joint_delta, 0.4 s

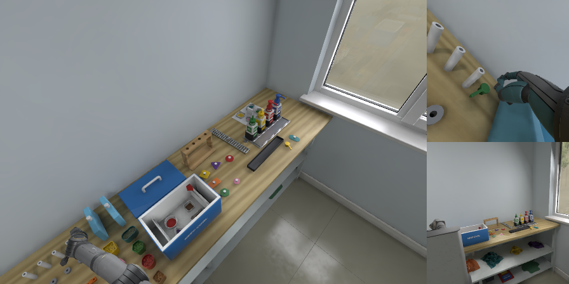R joints -13 69 14 42 -46 30 43, 727 190 65, 17 0 -99, 99 2 17, 0, tips 27 66 79, 24 93 102, 5 34 53. Torso joints 582. Base. Camera 19 -79 1059, 52 -43 -74, -68 -73 -6

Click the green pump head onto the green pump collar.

R495518495483498495504500t500500500i500500500m500500500 B500500500
